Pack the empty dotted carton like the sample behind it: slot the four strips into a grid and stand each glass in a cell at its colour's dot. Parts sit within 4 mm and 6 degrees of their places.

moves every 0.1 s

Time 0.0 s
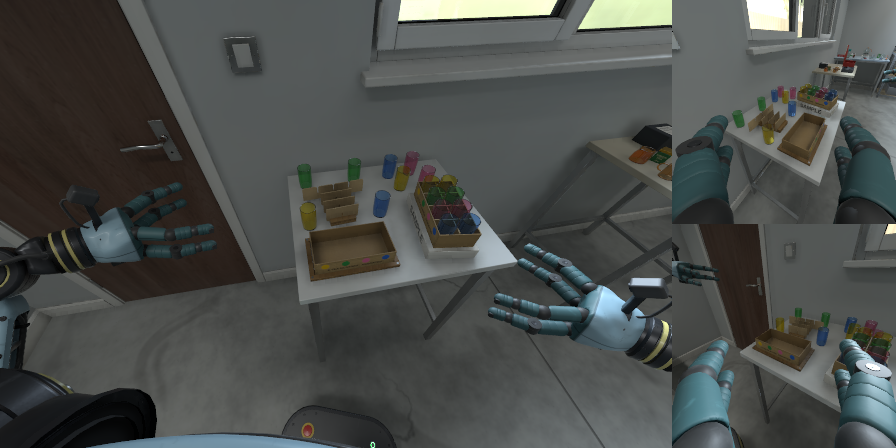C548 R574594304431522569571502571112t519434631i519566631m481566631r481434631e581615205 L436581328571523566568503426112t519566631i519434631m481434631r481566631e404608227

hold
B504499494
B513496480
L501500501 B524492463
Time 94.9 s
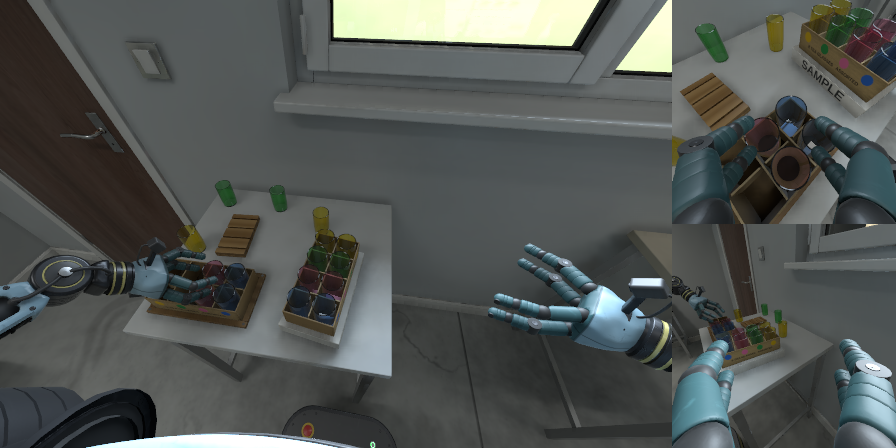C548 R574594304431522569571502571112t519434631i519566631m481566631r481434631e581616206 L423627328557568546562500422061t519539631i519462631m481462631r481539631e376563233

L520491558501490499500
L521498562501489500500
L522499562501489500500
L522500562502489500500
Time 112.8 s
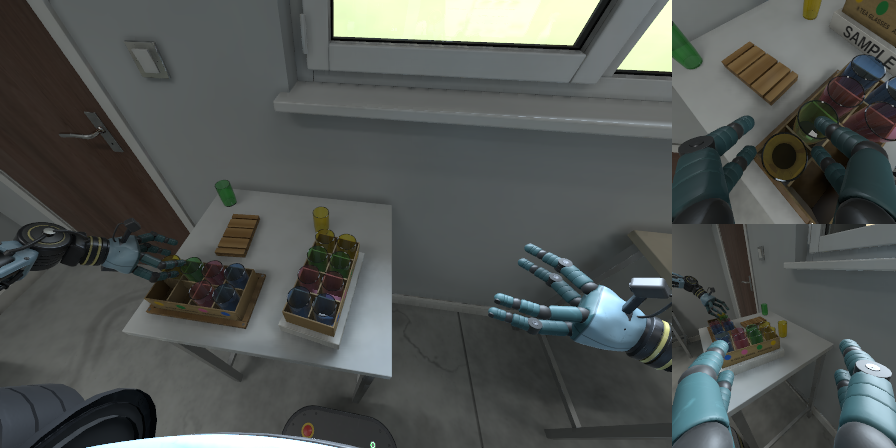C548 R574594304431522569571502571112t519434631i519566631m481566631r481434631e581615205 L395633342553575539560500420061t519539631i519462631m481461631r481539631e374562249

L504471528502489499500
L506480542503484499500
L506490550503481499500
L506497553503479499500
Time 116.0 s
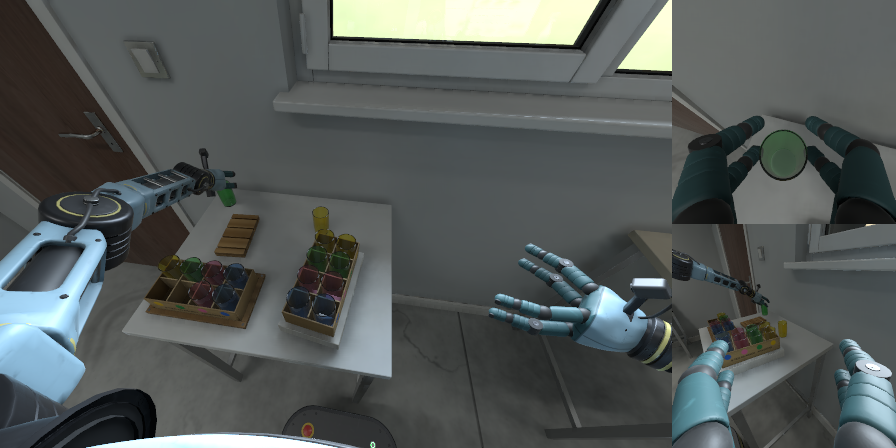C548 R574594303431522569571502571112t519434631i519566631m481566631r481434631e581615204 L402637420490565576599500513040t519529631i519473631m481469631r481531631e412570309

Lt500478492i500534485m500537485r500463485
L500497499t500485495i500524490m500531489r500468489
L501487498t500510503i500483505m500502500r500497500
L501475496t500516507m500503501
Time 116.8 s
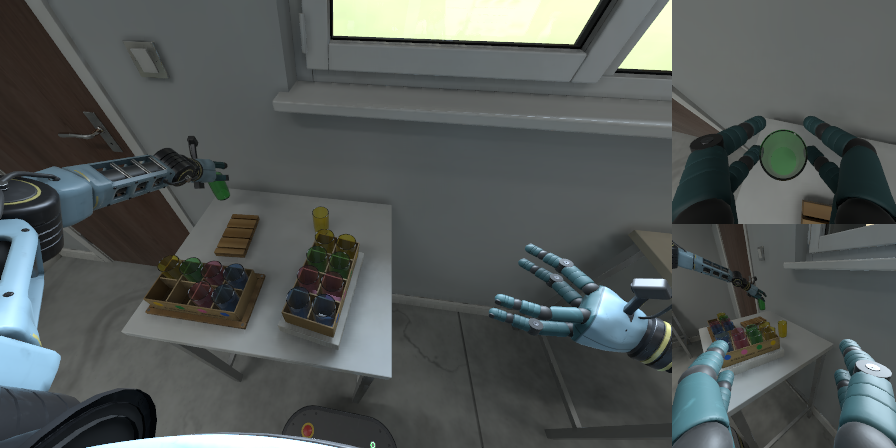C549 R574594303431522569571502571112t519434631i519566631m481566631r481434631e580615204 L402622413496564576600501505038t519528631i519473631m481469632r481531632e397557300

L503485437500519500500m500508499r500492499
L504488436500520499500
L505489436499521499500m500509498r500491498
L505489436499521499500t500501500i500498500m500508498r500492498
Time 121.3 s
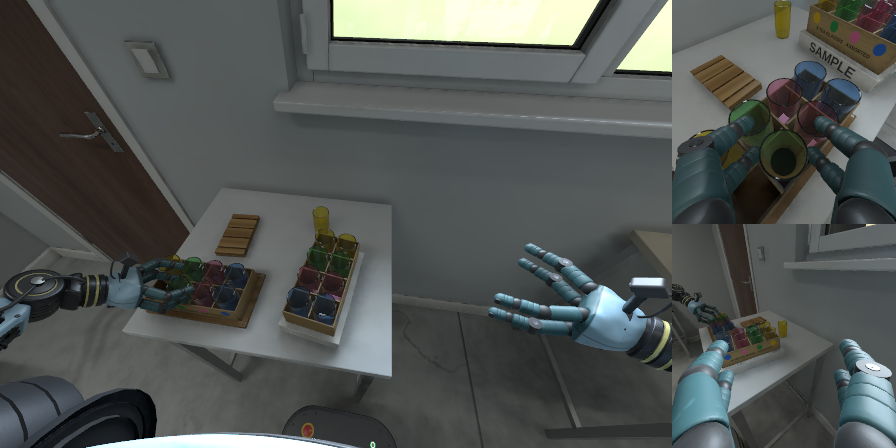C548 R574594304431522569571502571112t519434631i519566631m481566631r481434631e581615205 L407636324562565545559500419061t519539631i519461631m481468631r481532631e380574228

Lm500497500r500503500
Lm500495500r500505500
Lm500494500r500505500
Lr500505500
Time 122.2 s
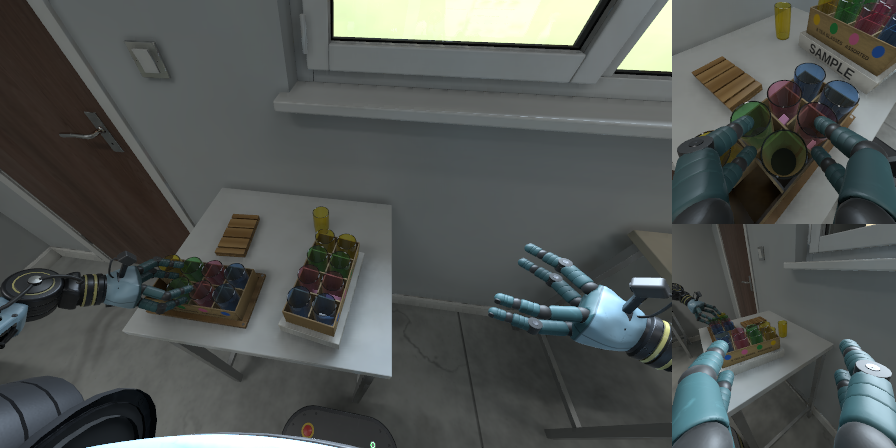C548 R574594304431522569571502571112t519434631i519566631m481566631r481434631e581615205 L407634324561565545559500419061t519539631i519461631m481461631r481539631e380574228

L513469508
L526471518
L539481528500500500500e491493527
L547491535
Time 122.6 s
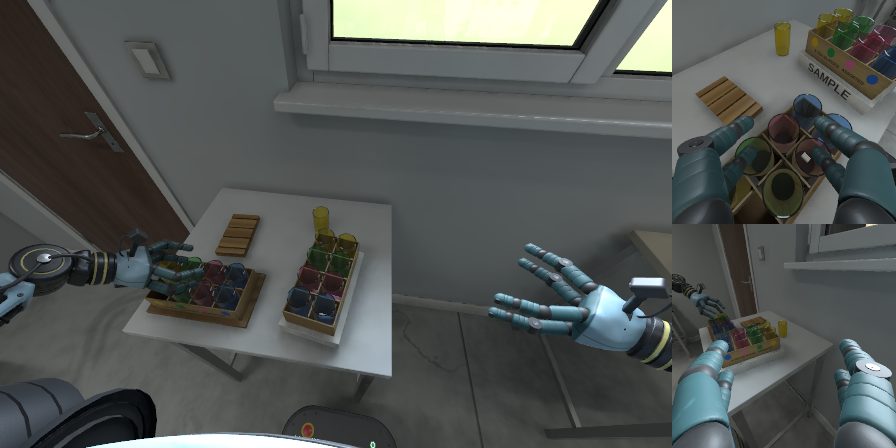C548 R574594304431522569571502571112t519434631i519566631m481566631r481434631e581615205 L417625332561565545559500419061t519539631i519461631m481461631r481539631e378570232

L550497538500499500500
L551499538500499501500e490472560
L552500538e495468567
L554500537
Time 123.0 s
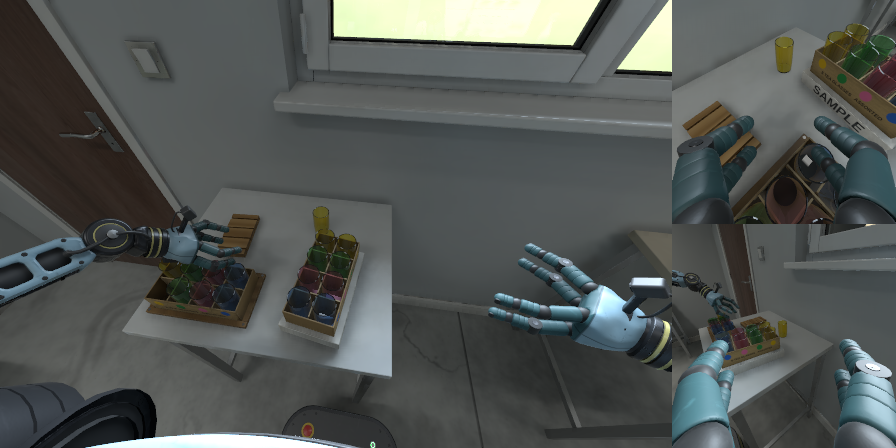C548 R574594304431522569571502571112t519434631i519566631m481566631r481434631e581615205 L435625346560566545559500420061t519539631i519461631m481461631r481539631e374562252

L555500538500500500500
L554499538
L553499538
L552499538500499501500
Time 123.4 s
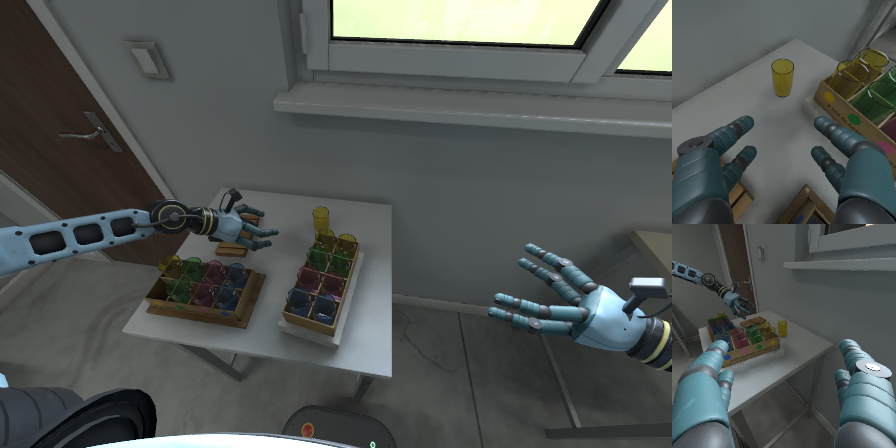C548 R574594304431522569571502571112t519434631i519566631m481566631r481434631e581615205 L454625360561566544559499419061t519539631i519461631m481461631r481539631e379557276

L551499538
L551499539
L552499539
L551499539501499501500e549493547
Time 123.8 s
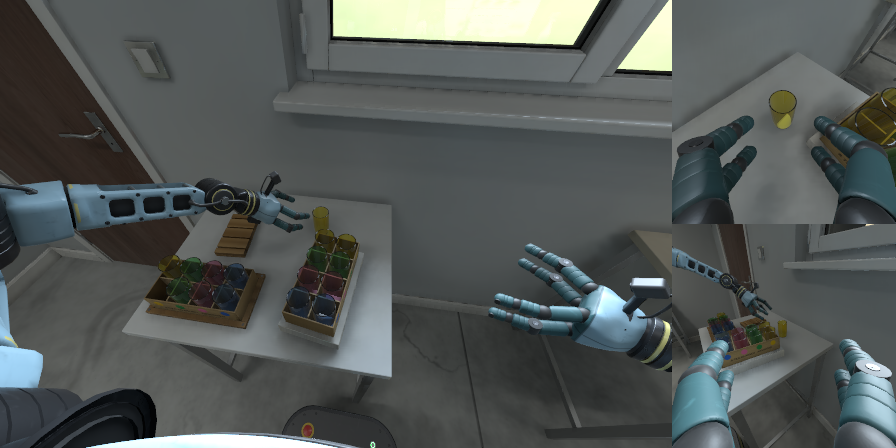C548 R574594303431522569571502571112t519434631i519566631m481566631r481434631e581615204 L471625372560567544559499420061t519539631i519461631m481461631r481539631e393554296

L549499537
L545500534
L533505525
L519509516501500501500
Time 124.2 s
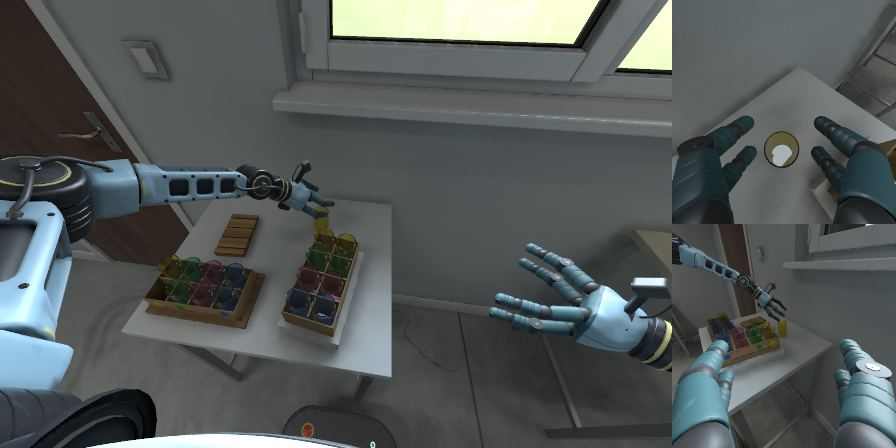C549 R574593303431522569571502571112t519434631i519566631m481566631r481434631e580615204 L488626385559567544560500420061t519539631i519461631m481461631r481539631e408555308

L507508507
hold
hold
hold
hold
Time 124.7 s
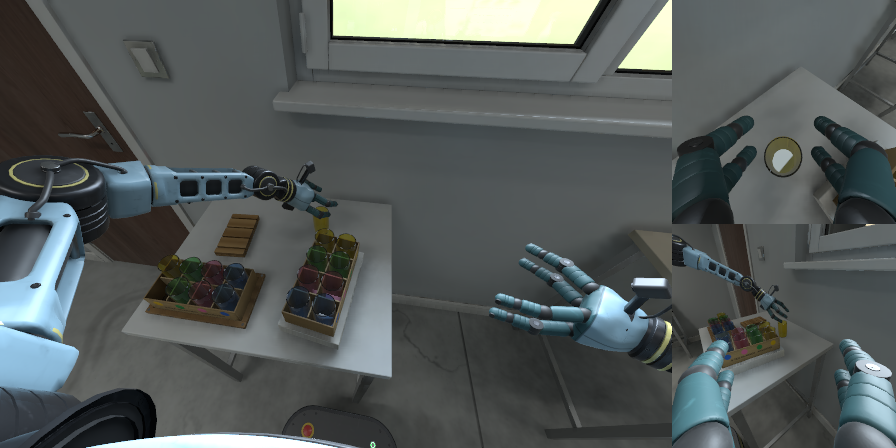C548 R574593303431522569571502571112t519434631i519566631m481566631r481434631e581615204 L489627386559568544560501420061t519539631i519461631m481461631r481539631e411557310

hold
hold
hold
L498500499
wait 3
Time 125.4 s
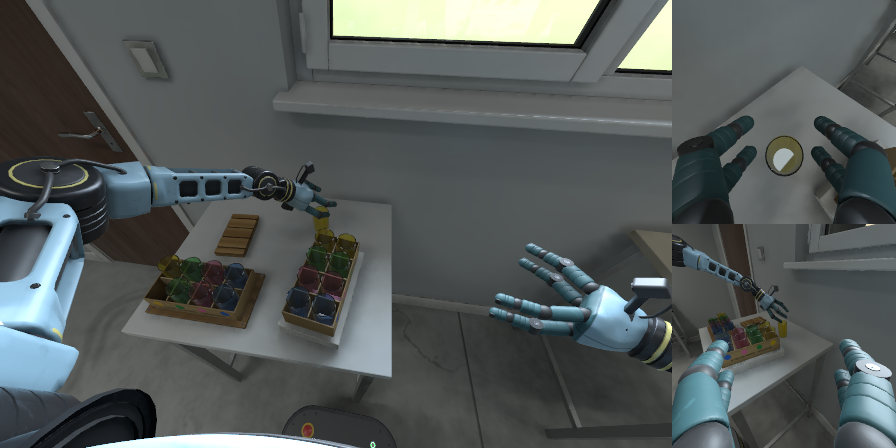C548 R574593303431522569571502571112t519434631i519566631m481566631r481434631e581615204 L489628386559568544560501420061t519539631i519461631m481461631r481539631e411557310

L500499499
hold
L500502499500499500500
L501509499
L501514499499499500500
L501516500
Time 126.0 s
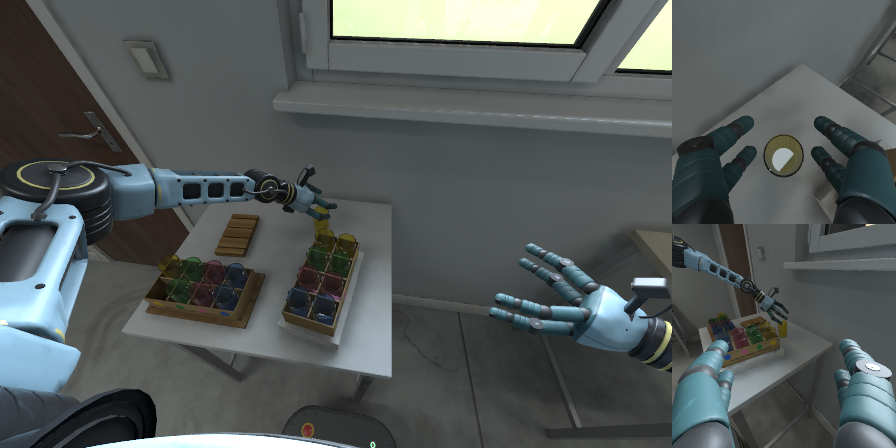C548 R574593303431522569571502571112t519434631i519566631m481566631r481434631e581615204 L489630386558568545560500420061t519539631i519461631m481461631r481539631e412558310

L500515500t500489500i500511500m500511500r500489500
L500514499t500493499i500511499
L500510498t500497499i500504500m500504500r500496500
Lt500496500i500505500m500501500
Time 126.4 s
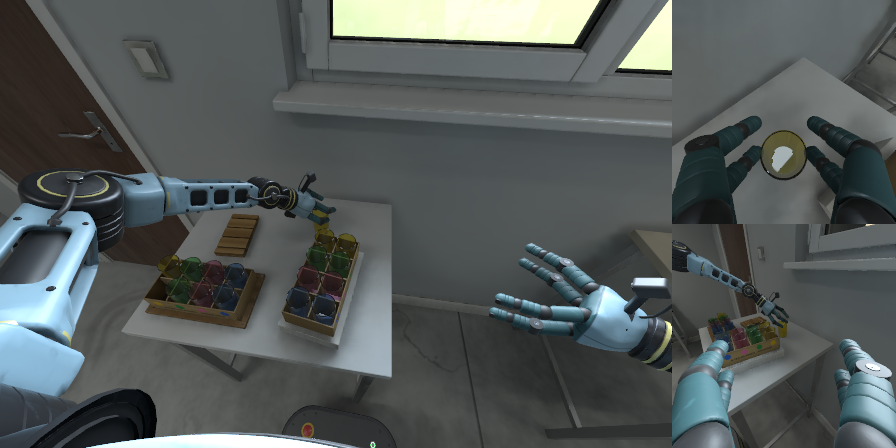C549 R574593303431522569571502571112t519434631i519566631m481566631r481434631e581615204 L490636386558568544561500420046t519532631i519469631m481468631r481532631e413562311

Lt500489498i500514497m500515497r500485497
Lt500478494i500530490m500532490r500468490
Lt500474490i500539482m500542481r500457481
Lt500506503i500491503m500502501r500497501
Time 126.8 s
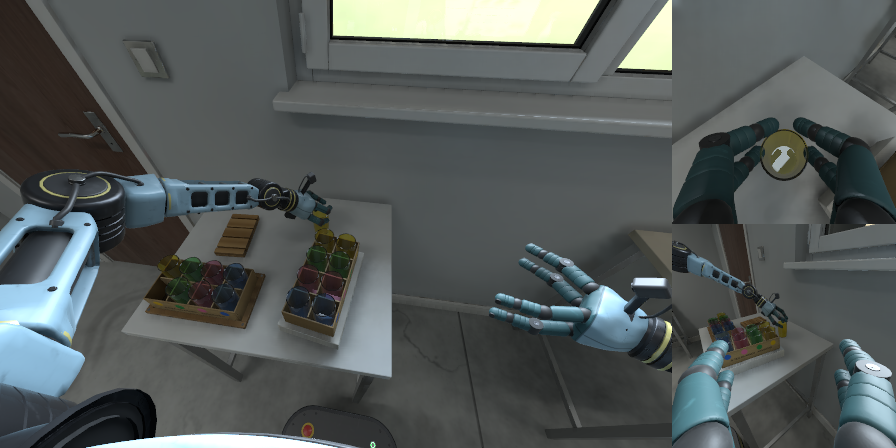C549 R574593303431522569571502571112t519434631i519566631m481566631r481434631e581615204 L490636386558568544561500421002t519512626i519494624m481471631r481530631e413562311

L499493499t500515506m500502501
L499481499r500496501
L491470494t500507501m500505500
L479463485r500494499
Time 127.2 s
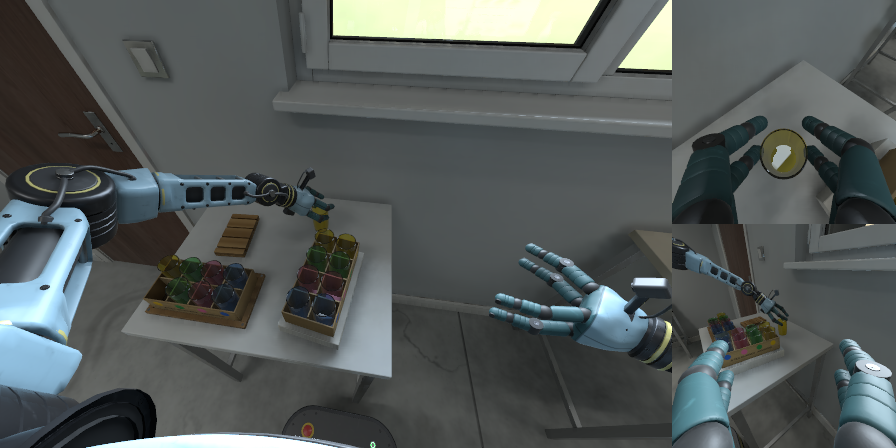C549 R574593303431522569571502571112t519434631i519566631m481566631r481434631e580615204 L489631386558568545561500421036t519527631i519474631m481469632r481531632e411558310

L464466476m500507499r500493499
L453474469r500493498
L447482466500501499500m500508499r500492498e452492460
L446486465m500508498e453498454
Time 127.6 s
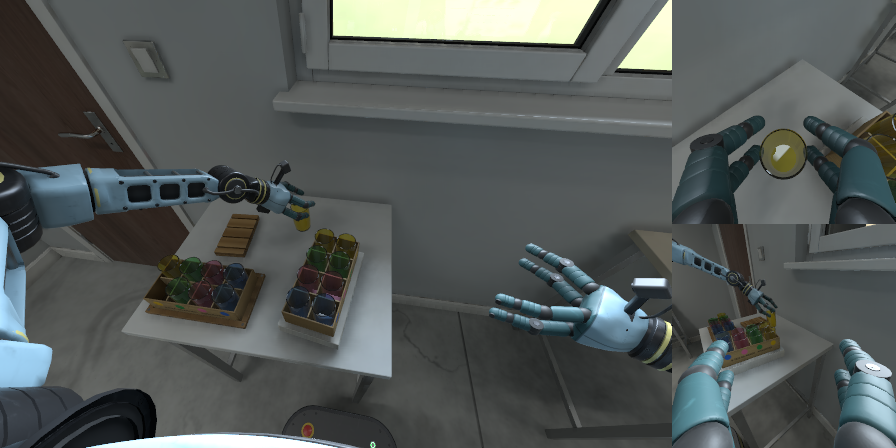C548 R574593303431522569571502571112t519434631i519566631m481566631r481434631e581615204 L473621377558568545561500421039t519528631i519473631m481469632r481530632e396552299

L446486465m500509498r500491498e456505449
L446486464m500510498e461508445
L445486464t500502500i500498500m500508498r500492498e466511442
L446486464
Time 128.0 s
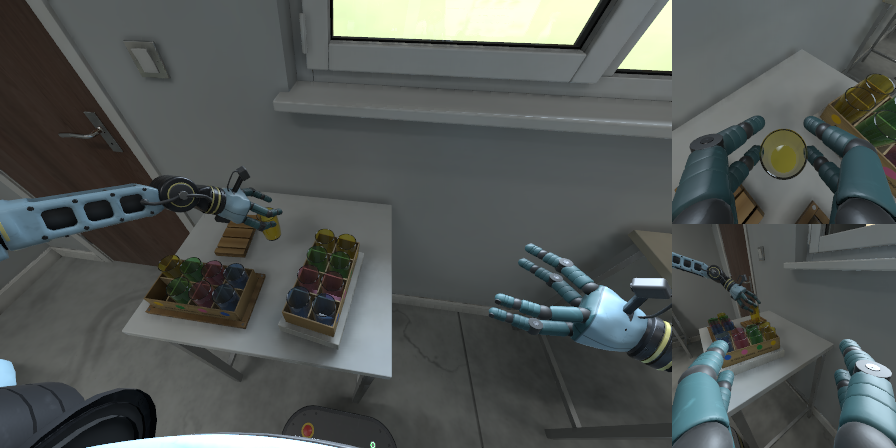C548 R574594303431522569571502571112t519434631i519566631m481566631r481434631e581615204 L453616364559567545561500421040t519528631i519472631m481469632r481530631e381554279

L446486465m500508498
L446486465m500509498
L445486465r500491498
L445486465499501500500
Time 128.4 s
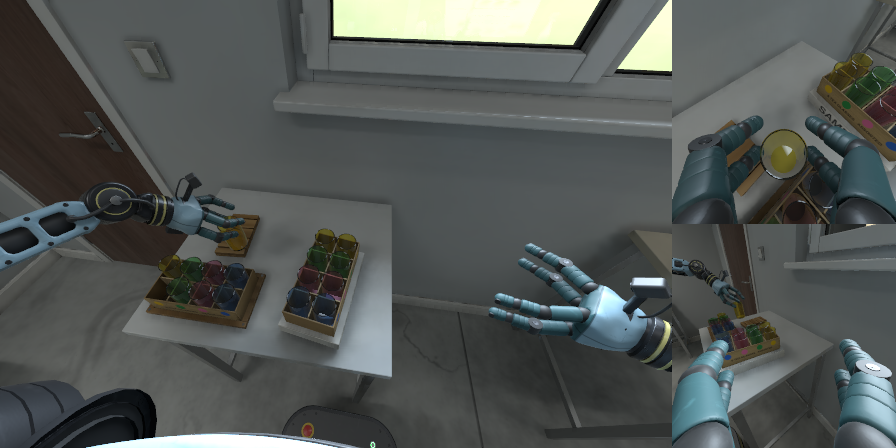C548 R574594304431522569571502571112t519434631i519566631m481566631r481434631e581615205 L434611352559567545561500420042t519529631i519471631m481470631r481531631e374560257

L445486465m500509498
L445486465
L445486465500501501500r500490498e506514458
L445487465m500510498e508514462
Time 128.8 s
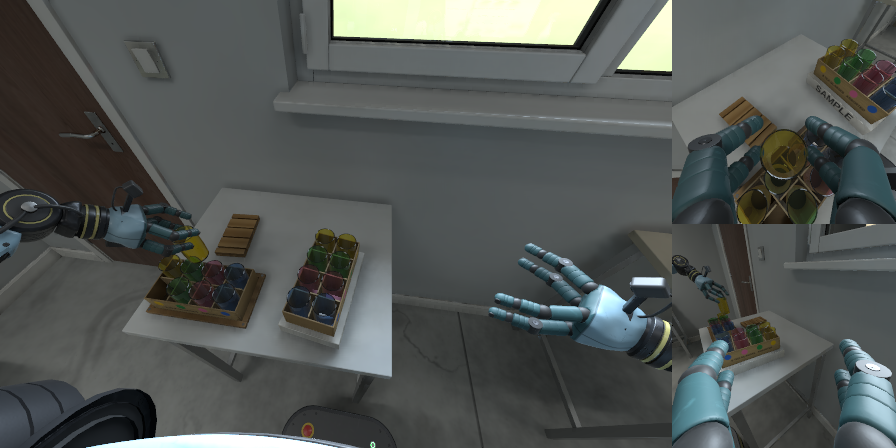C548 R574594304431522569571502571112t519434631i519566631m481566631r481434631e581615205 L414606340559568544560500420043t519530631i519471631m481470631r481531631e375565239

L448493467
L453504470r500489498
L462518476500501500500
L474529484
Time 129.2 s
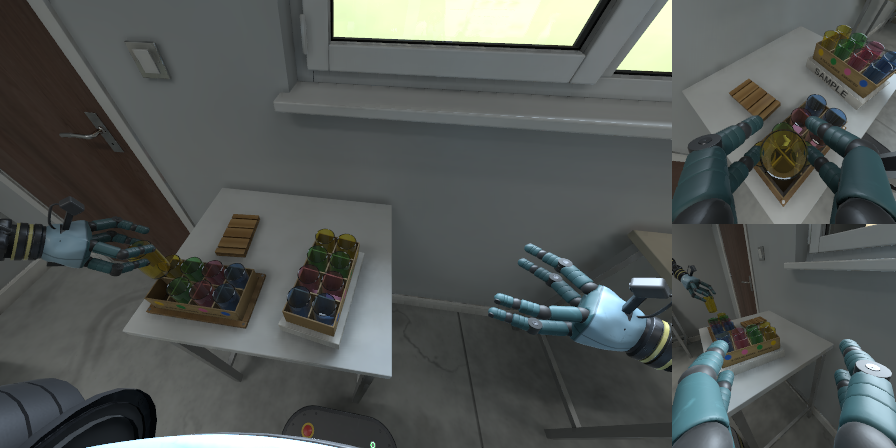C548 R574594304431522569571502571112t519434631i519566631m481566631r481434631e581615205 L396607329559567544560501420043t519530631i519471631m481470631r481531631e378568230

L485533490m500511498
L493530495r500488498
L498522498
L500511499
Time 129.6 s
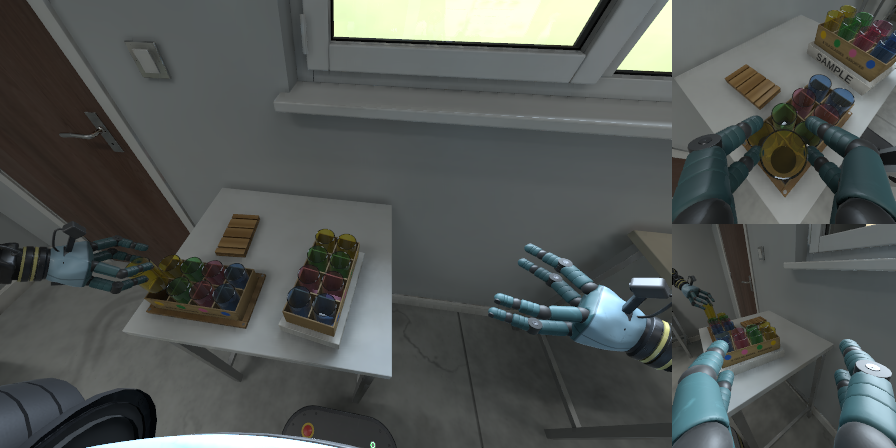C548 R574594304431522569571502571112t519434631i519566631m481566631r481434631e581615205 L393618327560567544559500419043t519530631i519471631m481470631r481530631e378570229

hold
Lm500512498
Lr500487497
hold
hold
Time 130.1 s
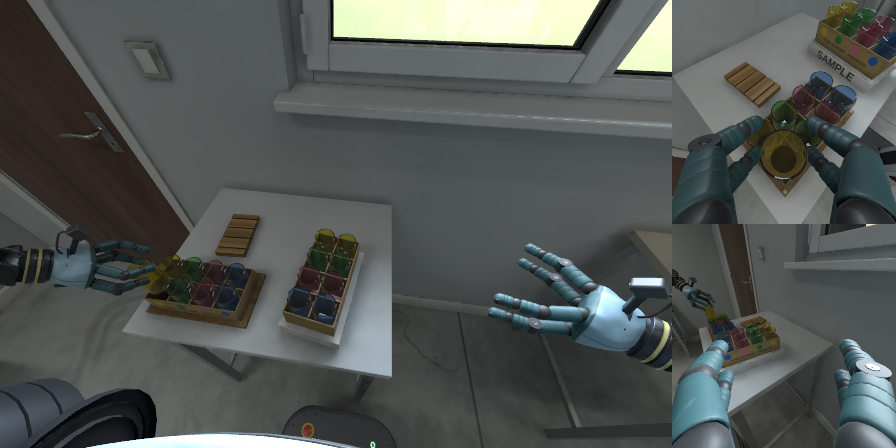C548 R574594304431522569571502571112t519434631i519566631m481566631r481434631e581615205 L392619327559568544559500419043t519530631i519471631m481470631r481530631e378570229

hold
L502499500m500513498
hold
Lr500487497
hold
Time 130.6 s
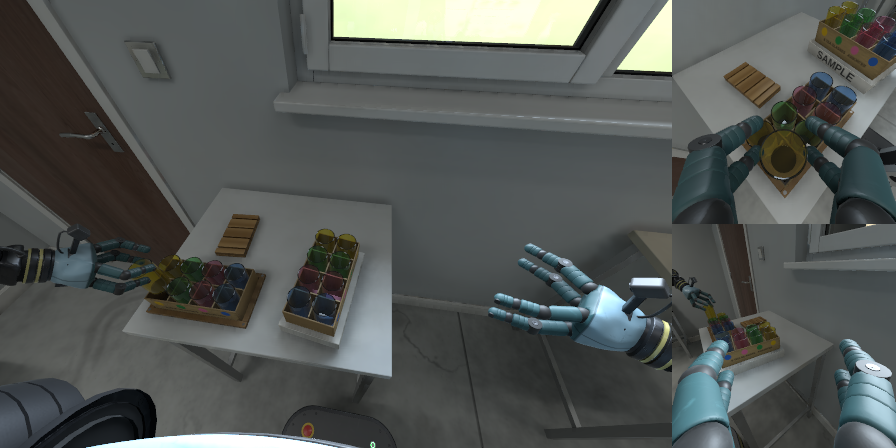C548 R574594304431522569571502571112t519434631i519566631m481566631r481434631e581615205 L393619327559568544559500419043t519530631i519471631m481470631r481530631e378569229

Lm500514498
Lr500486498
L501500499
L501502499m500514497
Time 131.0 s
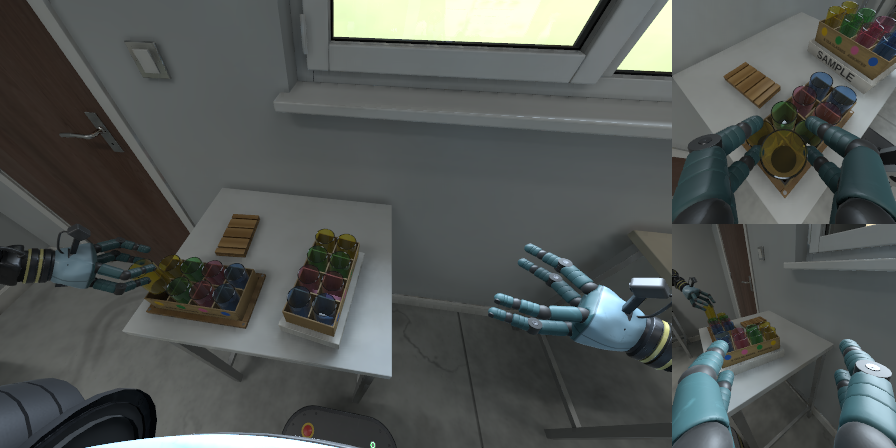C548 R574594304431522569571502571112t519434631i519566631m481566631r481434631e581615205 L393619327559568544559500419043t519530631i519471631m481470632r481530631e378569229

L500506498499500501500r500486497e501504500
L500512498
L500518498m500515497r500485497
L501522499m500515496
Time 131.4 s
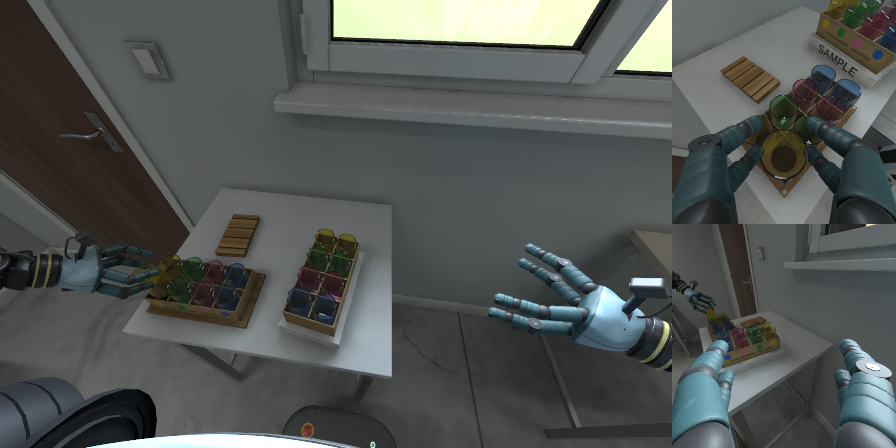C548 R574594304431522569571502571112t519434631i519566631m481566631r481434631e581615205 L393625327559568543559500419043t519530631i519471631m481470632r481530632e378571230

L501524499r500485496
L501525500e501509505
L501523500e504517503
L500518500e505519501
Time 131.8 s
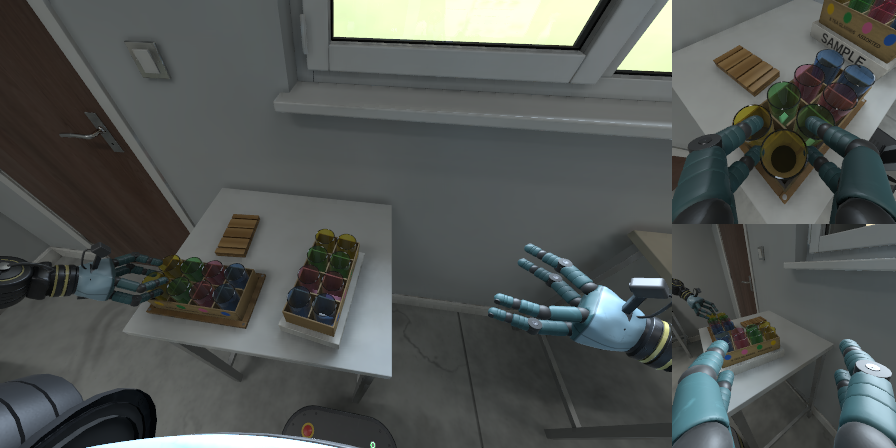C548 R574594304431522569571502571112t519434631i519566631m481566631r481434631e581615205 L393634327559568543559500419043t519530631i519471631m481470631r481530631e379574232

L500513499m500515496r500484496e505515500
Le503509500
L501502499
hold
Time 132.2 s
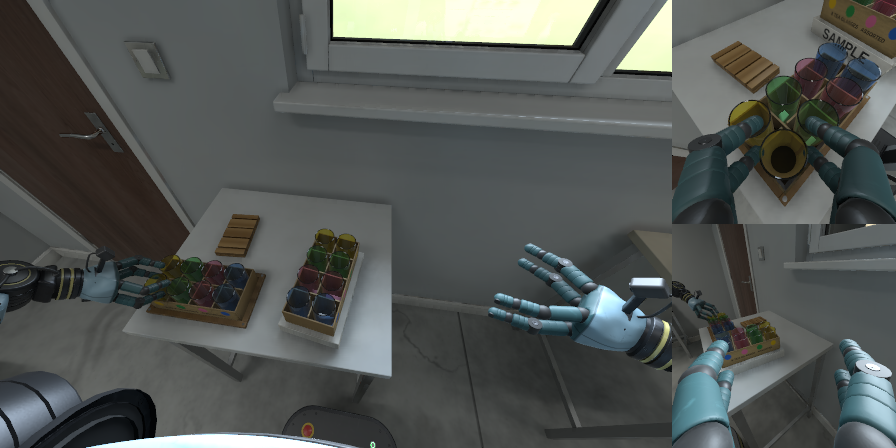C548 R574594304431522569571502571112t519434631i519566631m481566631r481434631e581615205 L392636327559568543559500419043t519530631i519471631m481470631r481530631e380578232

Lm500516496r500484496
hold
L500500500r500484496
hold
hold
Lm500517496r500483496
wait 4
Lt500501500i500498500m500516497r500484496
Lt500510500i500490500m500507499r500493498
L500501499m500505499r500495499
Lt500507500m500503499r500496499
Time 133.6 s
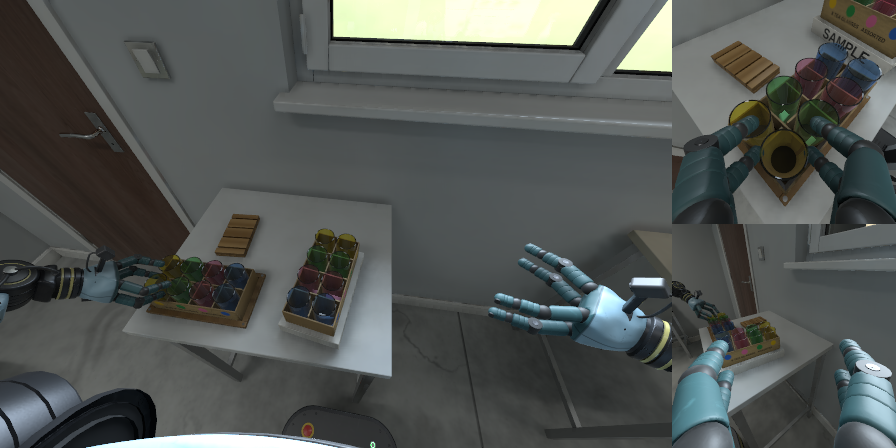C548 R574594304431522569571502571112t519434631i519566631m481566631r481434631e581615205 L392636327559568543559500419056t519537631i519465631m481470631r481531631e380578232

Lm500502499r500497499
Lm500501499r500499499
Lm500499500r500501500
Lm500498500r500502500
L501500499m500497500r500503500
Lm500496500r500505500
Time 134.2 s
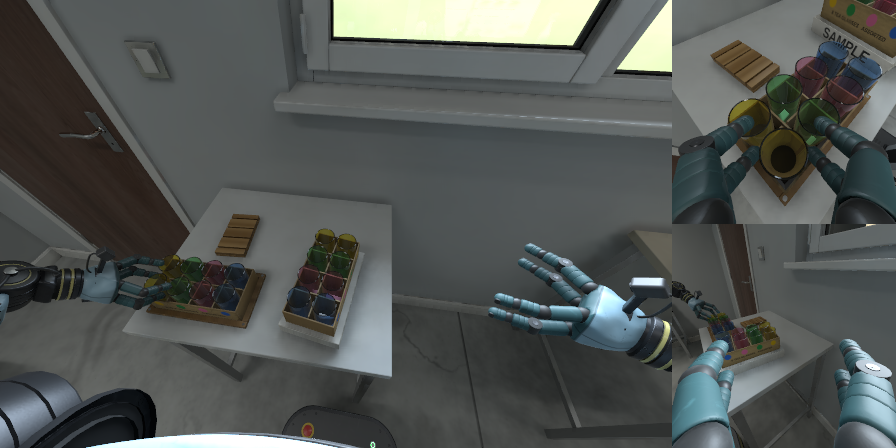C548 R574594304431522569571502571112t519434631i519566631m481566631r481434631e581615205 L392636327559568543559500419061t519539631i519461631m481467630r481533630e380578232

Lm500495501r500506501
Lm500495501
hold
Lm500498500
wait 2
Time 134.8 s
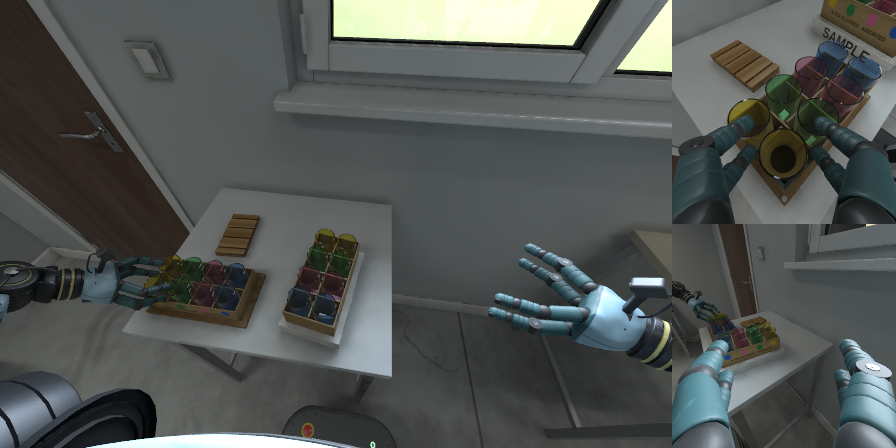C548 R574594304431522569571502571112t519434631i519566631m481566631r481434631e581615205 L393636327559568543559500419061t519539631i519461631m481461631r481538631e380578232

L499487498t500507500i500493500m500493500r500507500
L495474496t500515500i500486500m500486500r500515500
L486461489t500513500
L477454482e503494485
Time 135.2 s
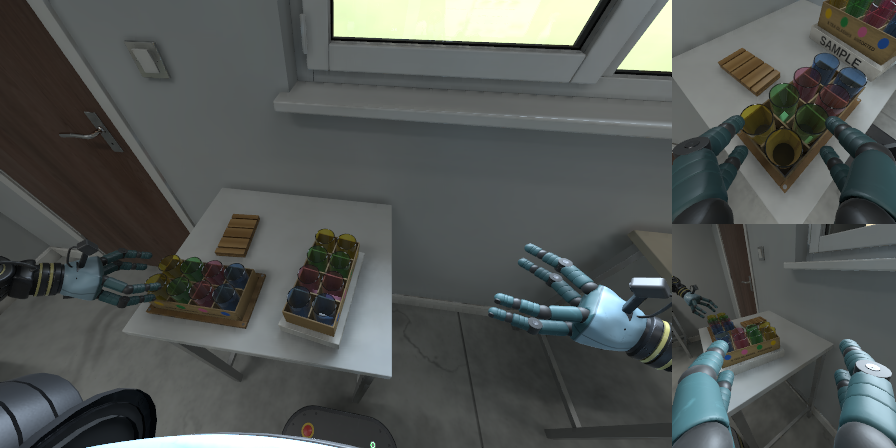C548 R574594304431522569571502571112t519434631i519566631m481566631r481434631e581615205 L389626324558569543559500420086t519552631i519450631m481450631r481551632e380576229

L471451478e504495484
L471453478
L477463482
L484474488
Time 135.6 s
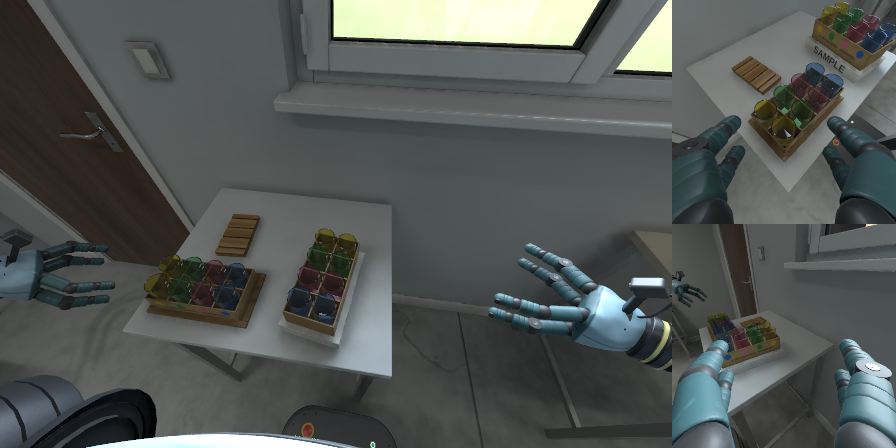C548 R574594304431522569571502571112t519434631i519566631m481566631r481434631e581615205 L380612318558569544559501420089t519553631i519448631m481448631r481553632e381574225

L491485494m500499500
hold
hold
hold
L501500499501500500500
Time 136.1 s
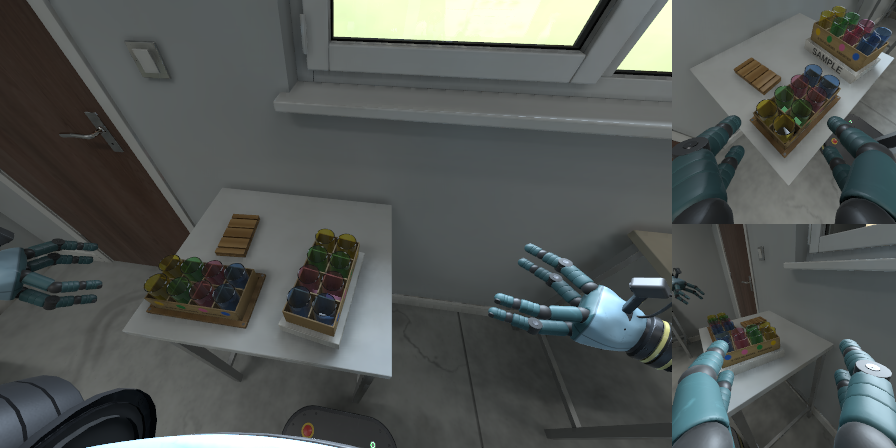C548 R574594304431522569571502571112t519434631i519566631m481566631r481434631e581615205 L378608316559569543559500419089t519553631i519448631m481447631r481553632e381573224

hold
hold
L501499500
hold
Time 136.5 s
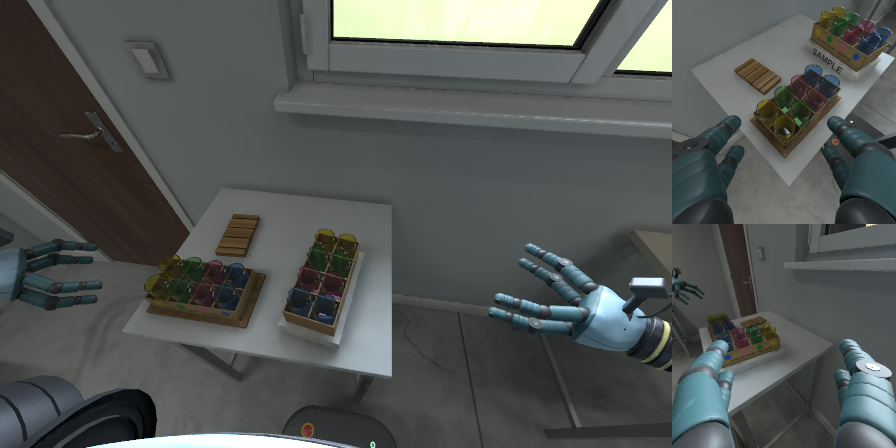C548 R574594304431522569571502571112t519434631i519566631m481566631r481434631e581615205 L378609316559568544559501419089t519553631i519448631m481447631r481553632e381573224

hold
hold
hold
hold
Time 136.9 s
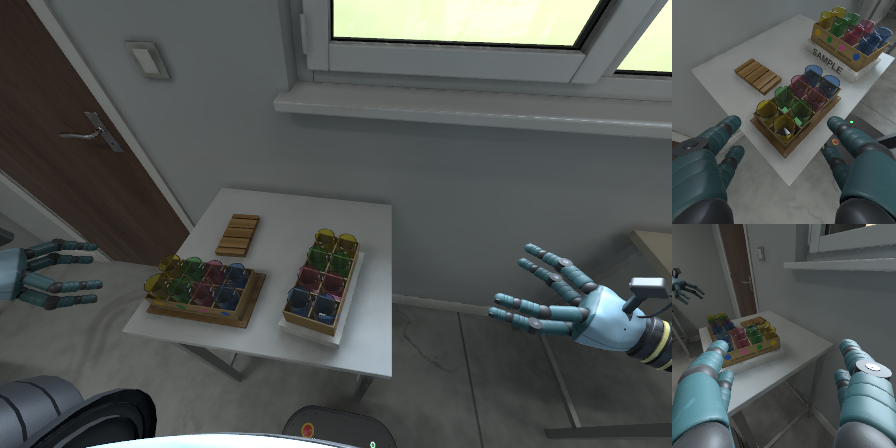C548 R574594304431522569571502571112t519434631i519566631m481566631r481434631e581615205 L378609316559568544559501419089t519553631i519448631m481447631r481553632e381573224

hold
hold
hold
hold
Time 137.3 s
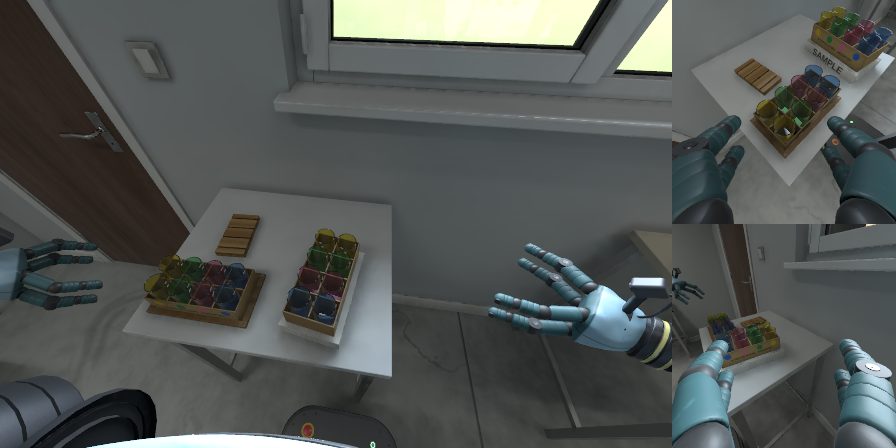C548 R574594304431522569571502571112t519434631i519566631m481566631r481434631e581615205 L378609316559568544559501419089t519553631i519448631m481447631r481553632e381573224

done
